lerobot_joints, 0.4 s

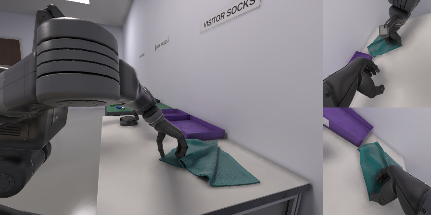R joints 123 49 -117 122 -121 68 -93, 510 -190 843, 1 0 -100, 100 -9 1, 39, tips 15 20 124, 21 74 125, 4 74 125, -13 75 122, -28 76 109. L joints 112 33 -86 122 71 -74 61, 444 15 924, 1 0 -100, -84 54 -1, 40, tips 15 -19 124, 21 -74 125, 4 -74 125, -12 -75 122, -28 -77 109. Torso joints 169. Base. Camera 321 -695 1109, 28 94 -18, 96 -28 4
{"right_j1.pos": 123.1, "right_j2.pos": 48.9, "right_j3.pos": -116.9, "right_j4.pos": 122.0, "right_j5.pos": -121.4, "right_j6.pos": 68.0, "right_j7.pos": -93.1, "right_grip.pos": 41, "right_thumb_x.pos": 14.9, "right_thumb_y.pos": 19.8, "right_thumb_z.pos": 124.0, "right_index_x.pos": 20.6, "right_index_y.pos": 73.6, "right_index_z.pos": 125.4, "right_middle_x.pos": 3.7, "right_middle_y.pos": 74.2, "right_middle_z.pos": 125.0, "right_ring_x.pos": -12.6, "right_ring_y.pos": 75.1, "right_ring_z.pos": 121.6, "right_little_x.pos": -27.8, "right_little_y.pos": 76.4, "right_little_z.pos": 109.1, "left_j1.pos": 111.6, "left_j2.pos": 33.4, "left_j3.pos": -85.5, "left_j4.pos": 122.5, "left_j5.pos": 71.3, "left_j6.pos": -74.2, "left_j7.pos": 60.7, "left_grip.pos": 42, "left_thumb_x.pos": 15.3, "left_thumb_y.pos": -19.1, "left_thumb_z.pos": 124.1, "left_index_x.pos": 21.1, "left_index_y.pos": -74.2, "left_index_z.pos": 125.3, "left_middle_x.pos": 4.0, "left_middle_y.pos": -74.2, "left_middle_z.pos": 125.3, "left_ring_x.pos": -12.1, "left_ring_y.pos": -74.7, "left_ring_z.pos": 121.9, "left_little_x.pos": -27.5, "left_little_y.pos": -77.2, "left_little_z.pos": 109.5, "t1.pos": 169.2, "forward.pos": 0.0, "left.pos": 0.0, "turn_left.pos": 0.0}

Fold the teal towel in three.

{"right_j1.pos": 122.6, "right_j2.pos": 48.9, "right_j3.pos": -117.1, "right_j4.pos": 121.9, "right_j5.pos": -122.0, "right_j6.pos": 67.7, "right_j7.pos": -92.9, "right_grip.pos": 41, "right_thumb_x.pos": 15.0, "right_thumb_y.pos": 19.5, "right_thumb_z.pos": 124.1, "right_index_x.pos": 20.6, "right_index_y.pos": 73.7, "right_index_z.pos": 125.4, "right_middle_x.pos": 3.6, "right_middle_y.pos": 74.0, "right_middle_z.pos": 124.3, "right_ring_x.pos": -12.6, "right_ring_y.pos": 75.2, "right_ring_z.pos": 121.6, "right_little_x.pos": -27.7, "right_little_y.pos": 76.4, "right_little_z.pos": 109.0, "left_j1.pos": 111.6, "left_j2.pos": 33.3, "left_j3.pos": -85.5, "left_j4.pos": 122.4, "left_j5.pos": 71.4, "left_j6.pos": -74.2, "left_j7.pos": 60.7, "left_grip.pos": 42, "left_thumb_x.pos": 15.4, "left_thumb_y.pos": -19.0, "left_thumb_z.pos": 124.0, "left_index_x.pos": 21.1, "left_index_y.pos": -74.6, "left_index_z.pos": 125.2, "left_middle_x.pos": 3.9, "left_middle_y.pos": -74.6, "left_middle_z.pos": 125.6, "left_ring_x.pos": -12.1, "left_ring_y.pos": -74.5, "left_ring_z.pos": 121.9, "left_little_x.pos": -27.5, "left_little_y.pos": -77.1, "left_little_z.pos": 109.5, "t1.pos": 169.2, "forward.pos": -0.1, "left.pos": 0.0, "turn_left.pos": 0.0}
